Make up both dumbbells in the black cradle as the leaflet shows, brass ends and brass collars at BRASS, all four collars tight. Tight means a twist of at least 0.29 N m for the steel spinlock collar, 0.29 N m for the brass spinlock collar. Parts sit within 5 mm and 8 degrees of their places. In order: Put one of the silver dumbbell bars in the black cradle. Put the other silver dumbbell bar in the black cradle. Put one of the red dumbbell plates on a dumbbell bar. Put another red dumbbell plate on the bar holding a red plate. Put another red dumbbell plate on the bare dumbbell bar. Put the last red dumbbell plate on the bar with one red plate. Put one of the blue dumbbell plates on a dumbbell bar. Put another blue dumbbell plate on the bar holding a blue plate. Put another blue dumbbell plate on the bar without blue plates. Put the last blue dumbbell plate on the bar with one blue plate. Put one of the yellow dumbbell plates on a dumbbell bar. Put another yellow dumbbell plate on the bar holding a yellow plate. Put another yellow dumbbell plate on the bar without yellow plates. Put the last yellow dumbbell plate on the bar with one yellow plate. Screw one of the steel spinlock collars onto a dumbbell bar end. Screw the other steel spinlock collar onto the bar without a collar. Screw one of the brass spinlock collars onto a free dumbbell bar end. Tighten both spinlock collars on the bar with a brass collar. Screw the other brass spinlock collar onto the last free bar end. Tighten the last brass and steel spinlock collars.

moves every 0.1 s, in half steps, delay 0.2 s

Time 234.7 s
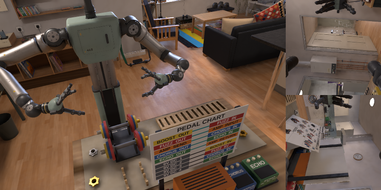C536 R398653454599497512497400500126t500424645i523600631m500574646r477603629e283608497 L487653482412497452497600498100t500560645i523398629m500442646r477398629e528657589

hold
hold
hold
hold
R501502502 L501502502
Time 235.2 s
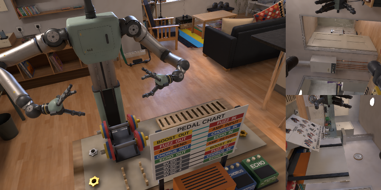C536 R399653452599497511497400499126t500424645i523601631m500574646r477603629e283609497 L488653481412497452497600498100t500560645i523398629m500442646r477398629e529657588

R500514500e502518499 L500514500e502514496
R500530500e502534499 L500530500e500532497
R500544503e502544499 L500544503e500542497
R500548503e503546498 L500548503e502540499
R500546503e503546498 L500546503e502540499
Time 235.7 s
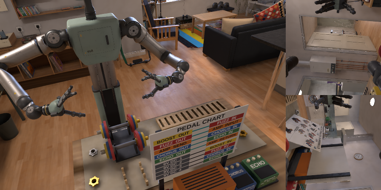C536 R399657452599497512497400499126t500424645i523601631m500574646r477603629e283612497 L488657481412497452497600498100t500560645i523398629m500442646r477398629e529660588

R500540503e502542499 L500540503e500542497
R500538503e500542500 L500538503e500542497
R500536503e500540500 L500538503e500542497
R500530503e498538501 L501530502e500542497
R500514503e498524501 L501514502e500528497
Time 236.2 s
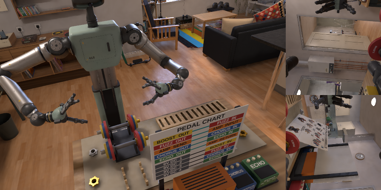C536 R399669452599497511497400499126t500424645i523601631m500574646r477603629e284624497 L488669481412497452497600498100t500560645i523398629m500442646r477398629e529671588

L500502503
hold
hold
hold
R499506498494494502500t500501500i500502498m500498500
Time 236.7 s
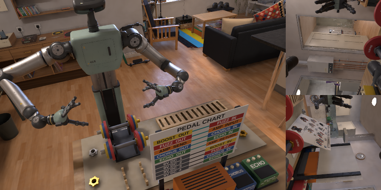C536 R399673453599497511497400500126t500424645i523601631m500574646r477603629e283629497 L488673481412497452497600498100t500560645i523398629m500442646r477398629e529677588

R499514496486488505500t500504500m500495500
R501520494479484506500t500508499m500492500
R499522493476480508500t500510499i500502498m500490500
R499524493473478511500t500510499m500490500
R499524493473476511500t500509500m500490500
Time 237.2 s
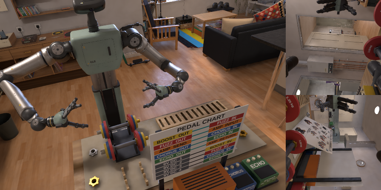C536 R398676452598501519499400508122t500429646i523600631m500568647r477603629e285630494 L488673481412497452497600498100t500560645i523398629m500442646r477398629e529677588

R499526493472476509500t500507500m500489500
R499526493470476511500t500507500m500489500
R499524493471476512500t500507500m500489500
R499524493471476512500t500507500m500489500
R499526493471476512500t500508500m500495500
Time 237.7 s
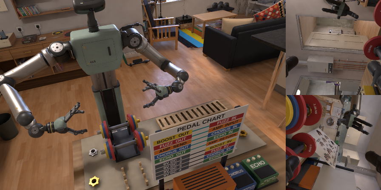C536 R398683450592514535503405531096t500441645i523600632m500554647r477603629e292632484 L488673481412497452497600498100t500560645i523398629m500442646r477398629e529677588

R499526493471476512500t500508500m500495500
R499526493473476511500t500509500m500496500
R501526494473476511500t500509500m500497500
R502526493470476511500t500503500i500502498m500490499r500499501
R501526494470476511500t500497500i500503497m500499500r500500499
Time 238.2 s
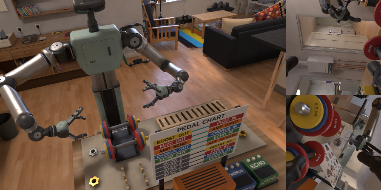C536 R398692447579536549502418557072t500452645i523600632m500542647r477603629e302627472 L488673481412497452497600498100t500560645i523398629m500442646r477398629e529677588

R501526494471476512500t500499499
R499526493473476511500t500503499r500501499
R499524493472476509500t500505500m500502500
R501526494470476511500r500503498
R501526494471478512500t500502500r500503497e531476481
